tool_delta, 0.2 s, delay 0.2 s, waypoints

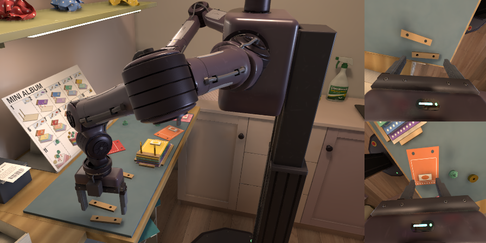R -31 554 1090, 0 100 0, -81 0 59, 54. L -202 554 566, 0 100 0, 99 0 -11, 100. Base. Camera 615, 1 46 89, 100 -2 0

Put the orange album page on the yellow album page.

R500500511500500502500 L501501500 B500500500
